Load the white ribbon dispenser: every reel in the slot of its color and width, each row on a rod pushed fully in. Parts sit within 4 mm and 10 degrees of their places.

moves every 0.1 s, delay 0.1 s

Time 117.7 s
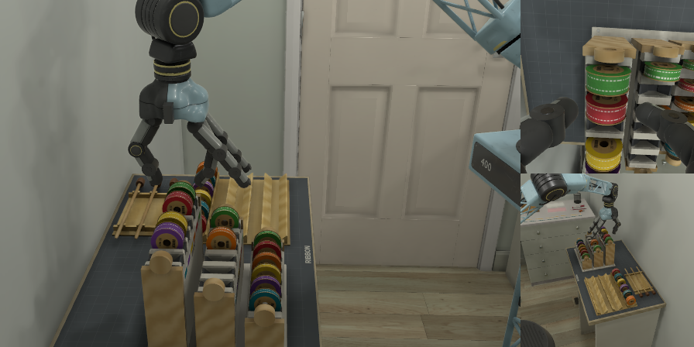C526 R464622498500600500600500496054t500460676i530614666m500538678r470616664e554515563

R502504553i500507495r500504496
R502514548i500505496e510507526
R502526543i500505496r500501499
R501538535i500505496
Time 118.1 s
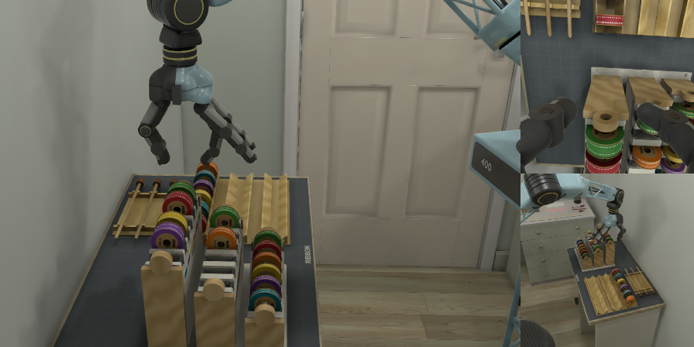C526 R465624522500600500600500496056t500459676i530619662m500539678r470623658e560515574

R500544527i500505496
R500547521
R500548521e490523513
R501546518e490523512
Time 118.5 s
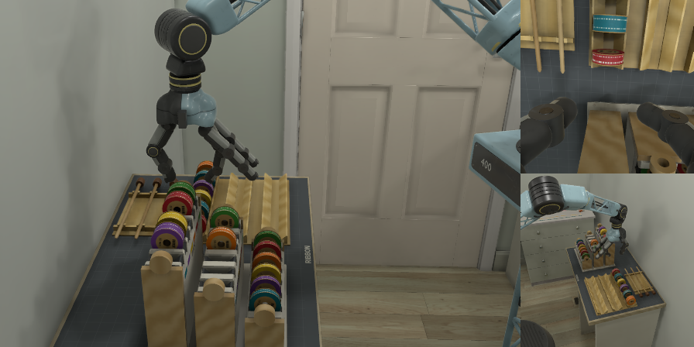C526 R465641534500600500600500496056t500459676i530624658m500539678r470625657e558523581

R501543513i500502498e490521509
R500532507e491515505
R500520503e494510502
R501509501
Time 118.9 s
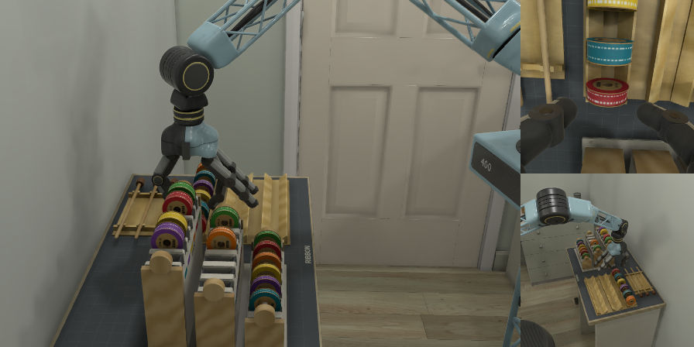C526 R465659540500600500600500496056t500459676i530623659m500539678r470625657e554532585

Ri500503497
hold
hold
R500503499
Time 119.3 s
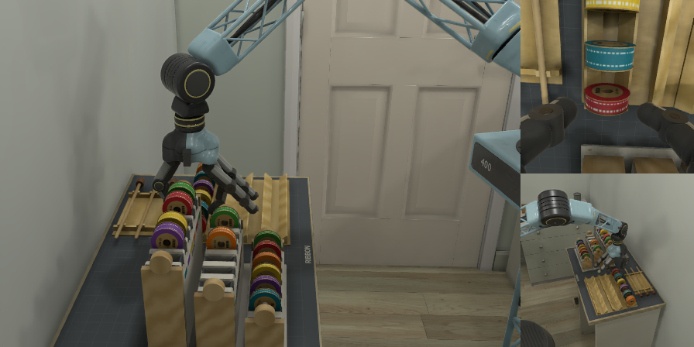C526 R465661540500600500600500496056t500459676i530623659m500539678r470625657e554533585

R500508499
R500514498
R499517499t500502500i500502498m500498500
R500516499t500505500m500495500
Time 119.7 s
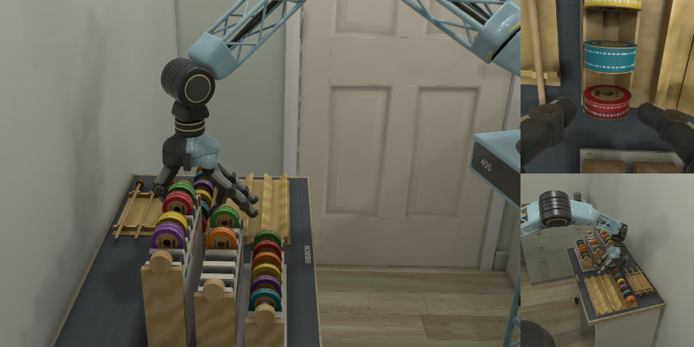C526 R465665540500600500600500496056t500459676i530622659m500539678r470625657e553534585

R500512500
R501506500t500501500m500499500
Rt500506499i500502498m500491498r500498502
Rt500513497i500499501m500480495r500493506
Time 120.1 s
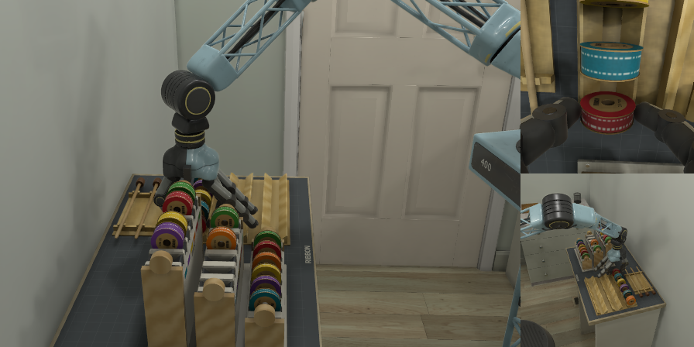C526 R465670540500600500600500496050t500463676i530621660m500536678r470625657e551537585

Rt500518495i500495504m500473491r500493506
R500498500t500515496i500492506m500477493r500492506
R500492500i500492506m500479494r500492506
R500482500t500513497i500492506m500481495r500492506
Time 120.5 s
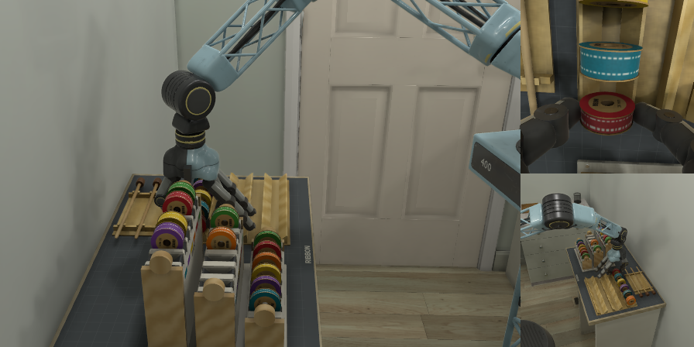C526 R465670540500600500600500496045t500464675i530616664m500533677r470618663e551537585

R501467499t500512497i500492505m500482495r500492505e511484500
R505455496i500495503m500483496r500492505e517476499
R515451490500500502500t500511498m500484496r500492505e524466496
R526454482500500504500i500496502r500492505e531458494
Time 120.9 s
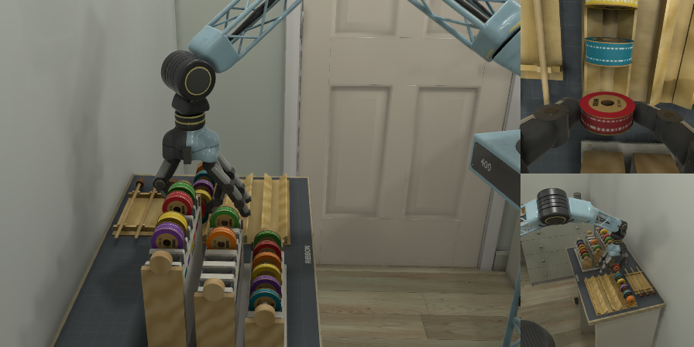C526 R465660540500600500600500496046t500464675i530607671m500533678r470609669e555530584

R535459477501500505500t500510498i500495503m500484496r500492504e535455491
R537462474500500506500i500494503m500485497
R536466470500500506500
R532469465500500505500i500497501m500486497r500496501
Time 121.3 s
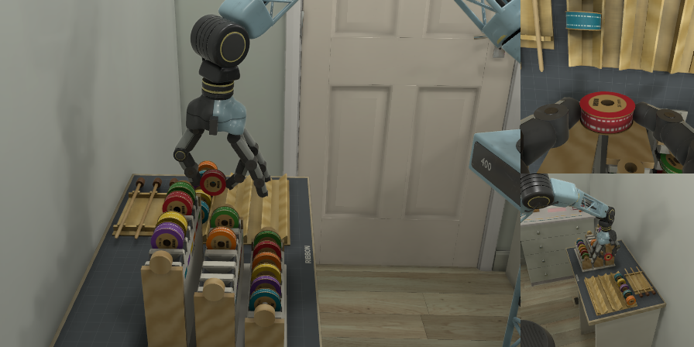C526 R478639531492600501600508496046t500464676i530602673m500533678r470598675e570511580

R522478455500500505500t500509498i500496501
R511487447500500506500i500496502m500487497r500498501
R504495442500499506500t500508498i500496502
R500499443499499505500m500488497e487495469
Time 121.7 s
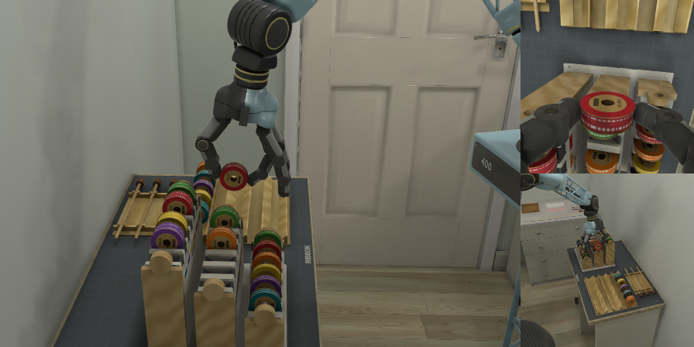C526 R488630516484599502599516496046t500464676i530597675m500534678r470594676e578497568

R497509456499500504500e482503477
R494518471499500503500
R494521486
R495517495
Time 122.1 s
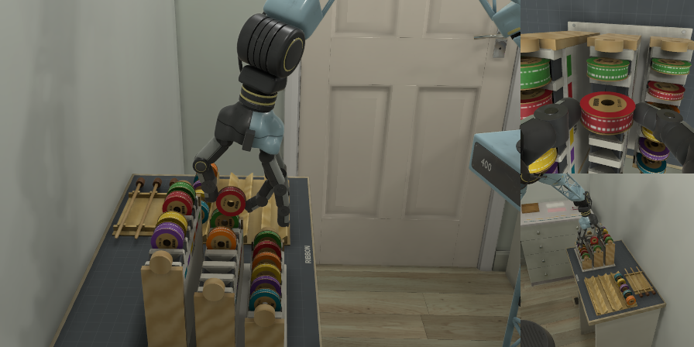C526 R487632495477597502597523496046t500464676i530595676m500534678r470595676e571497557

R498510500
hold
hold
hold
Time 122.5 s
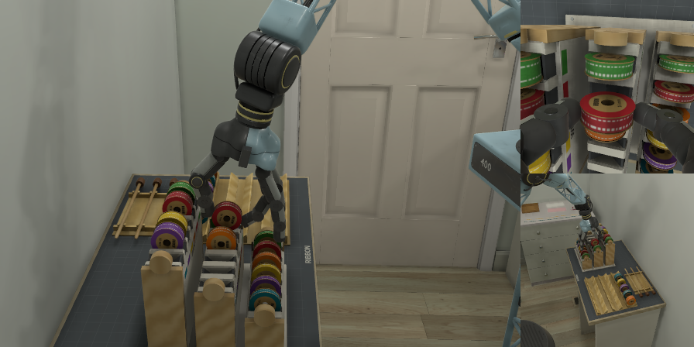C526 R486638493476597501597524496046t500464676i530595677m500534678r470595676e568500556

R500503501
R500507501
R499511501
R497512500
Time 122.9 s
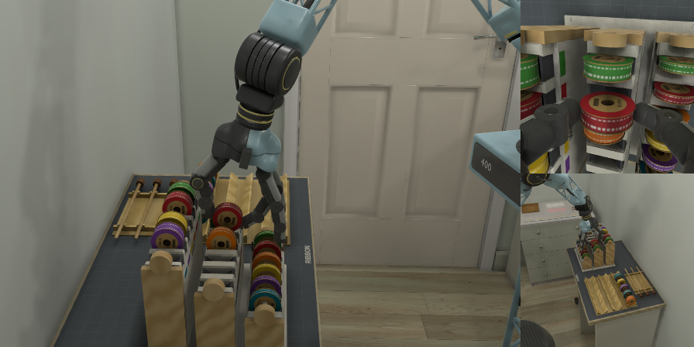C526 R486639493476597501597524496046t500464676i530595677m500534678r470595676e567500556

R497511499
R498509500t500506499m500491498
R499505500t500502500m500497500
R499502500t500499500m500501500
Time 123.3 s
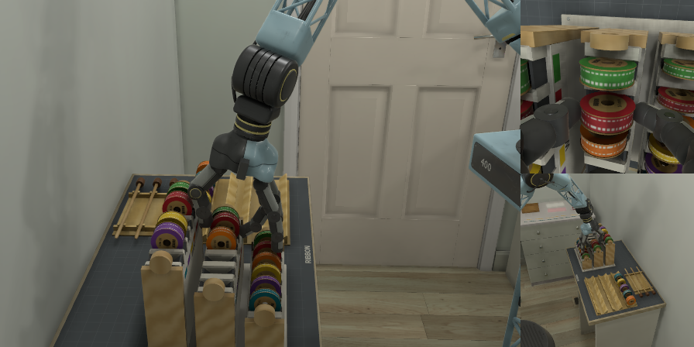C526 R485643493476597501597524496046t500464676i530595677m500534678r470595676e564502555

R500501500
Rt500499500
Rt500499500m500500499
Rt500497500m500502500
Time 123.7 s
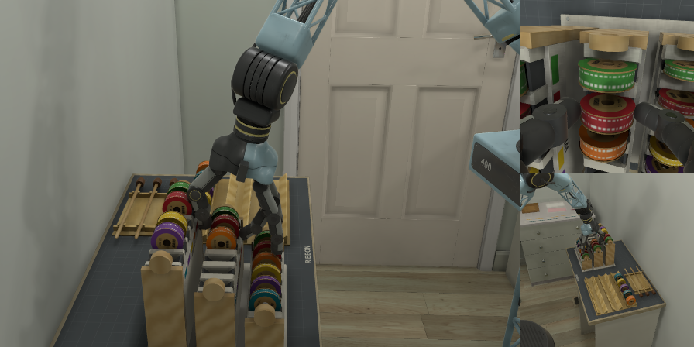C526 R485644493476597501597524496050t500463676i530595677m500536678r470595676e564503555

R500499500
R501493500
R503485502t500498500
R507475509500500499500t500499500i500502499m500501500r500502499
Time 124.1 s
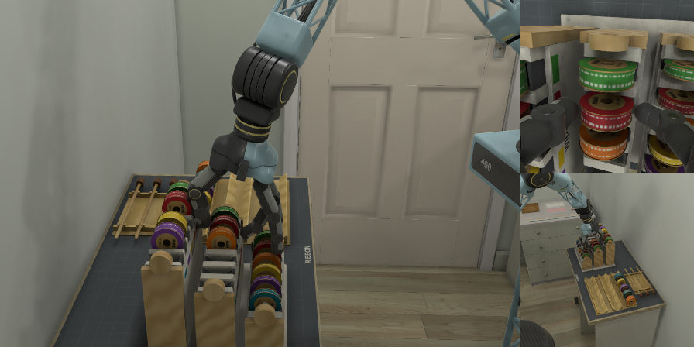C526 R485643493476597501597524496053t500460676i530595677m500537678r470595676e564502555

R509470520500500498500t500499500i500516492m500502500r500515492e525487516
R505479536500500497500i500522487r500520489e523494526
R502493550500500495500i500520487r500520488e516504533
R498503556500500494500i500514489r500515489e511511536
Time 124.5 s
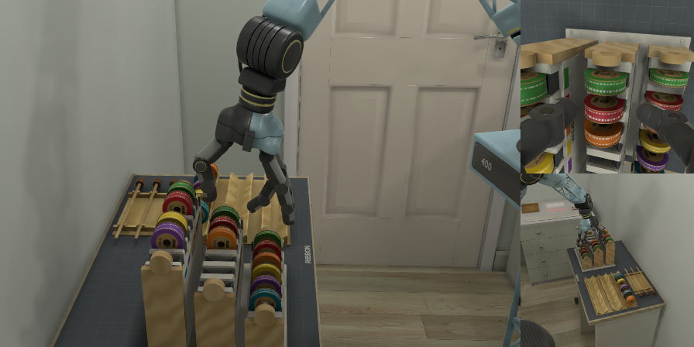C526 R488634498478597501597522496055t500460676i530604672m500538678r470603672e574497561

R496506556500500494500i500509492r500510492e507514535
R490512552500500494500i500506495e498520532
R481517548500500494500i500504497r500505496e489526529
R474524544500501494500e481532525
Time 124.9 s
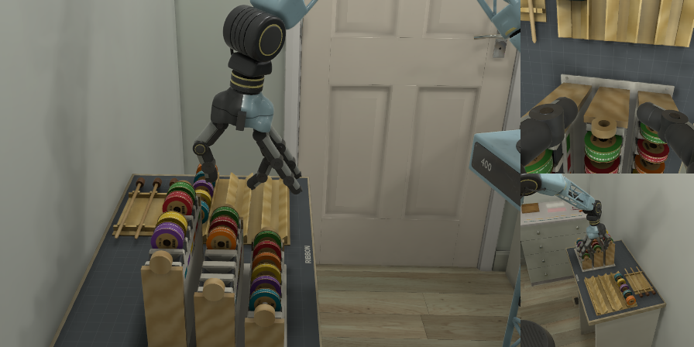C526 R486635524487599501599513496056t500459676i530622659m500539678r470622660e576503576

R471526540500501495500r500502498e476535521
R470527538500500495500e475536518
R470528537501500495500e475537515
R474532533501500496500r500503497
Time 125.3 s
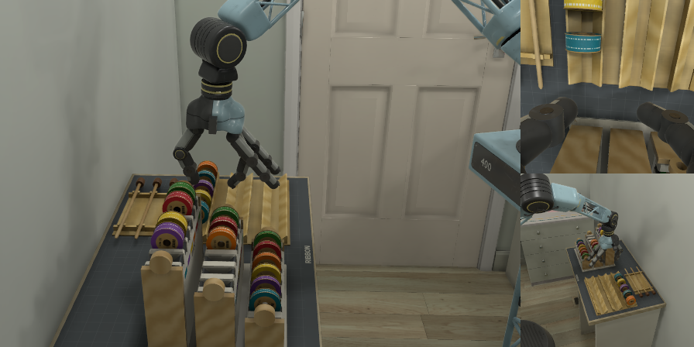C526 R476644539494600500600506496056t500459676i530625657m500539678r470623659e567518586

R479534526501500497500
R487529515
R494520506
R499509501
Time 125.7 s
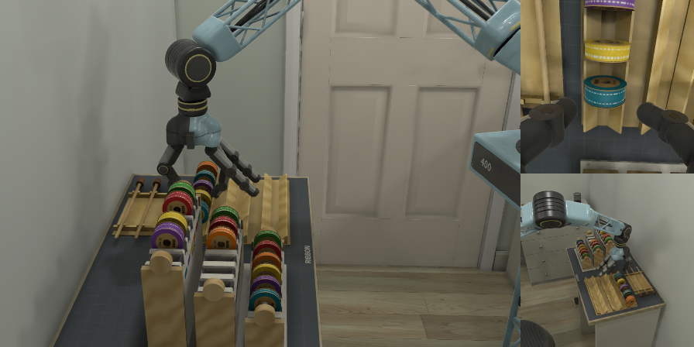C526 R466659553501600500600499496056t500459676i530625657m500539678r470622659e558532590

hold
R500500499
hold
hold
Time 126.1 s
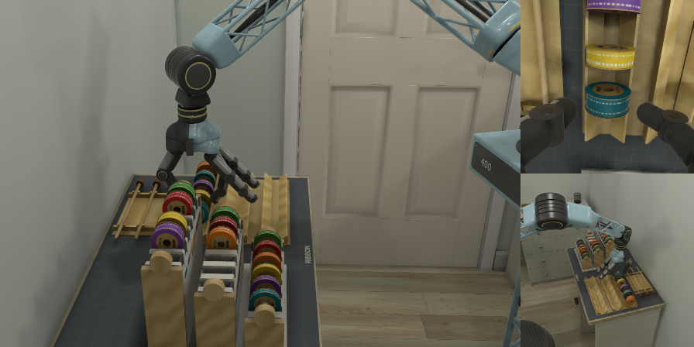C526 R465662553500600501600500496056t500459676i530625657m500539678r470622659e557533590

R500503499
R501508498
R501515498
R500518499t500502500m500498500r500502498
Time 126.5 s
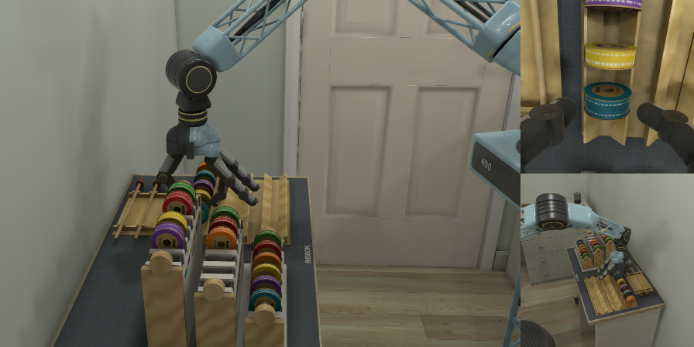C526 R465663553500600500600500496056t500459676i530625657m500539678r470622659e557534590

R500516499t500505500m500495500
R500512499m500495500
Rt500501500m500498500r500503497
Rt500506499i500499501m500491498r500502498
